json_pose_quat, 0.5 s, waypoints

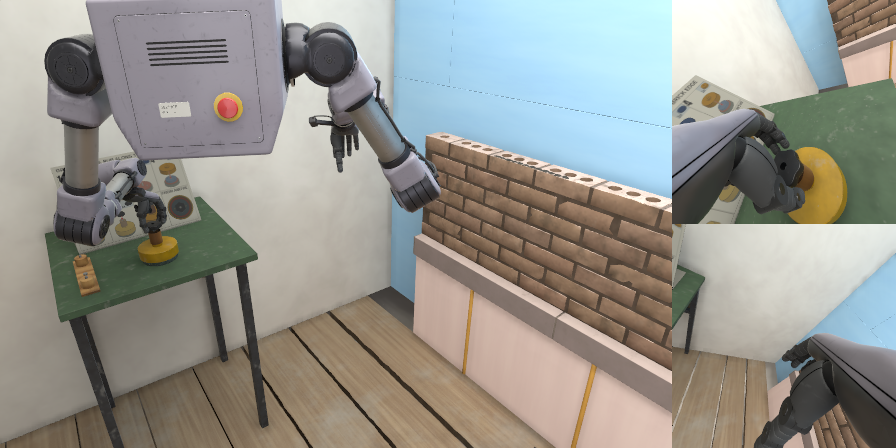R 446 -250 1159, 4 -1 -100, 100 -2 4, 96, tips 15 -12 123, 26 105 124, 5 106 125, -16 106 122, -40 102 103. L 477 338 973, -2 0 -100, -94 34 2, 57, tips 16 -11 124, 24 -83 126, 5 -82 126, -11 -40 66, -27 -38 59. Base. Camera -888 -205 1607, 90 -2 -44, -4 -100 -4
{"right": {"position": [0.446, -0.250, 1.159], "rotation": [0.018, 0.713, 0.700, 0.010], "gripper": 0.096, "thumb": [0.015, -0.012, 0.123], "index": [0.026, 0.105, 0.124], "middle": [0.005, 0.106, 0.125], "ring": [-0.016, 0.106, 0.122], "little": [-0.040, 0.102, 0.103]}, "left": {"position": [0.477, 0.338, 0.973], "rotation": [0.008, 0.574, -0.819, -0.004], "gripper": 0.057, "thumb": [0.016, -0.011, 0.124], "index": [0.024, -0.083, 0.126], "middle": [0.005, -0.082, 0.126], "ring": [-0.011, -0.040, 0.066], "little": [-0.027, -0.038, 0.059]}, "base": [0.000, 0.000, 0.000]}

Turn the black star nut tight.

{"right": {"rotation": [0.019, 0.713, 0.700, 0.010]}, "left": {"position": [0.480, 0.338, 0.973], "rotation": [0.000, 0.902, -0.432, -0.001], "thumb": [0.015, -0.010, 0.124], "index": [0.024, -0.083, 0.125], "middle": [0.005, -0.082, 0.125]}}
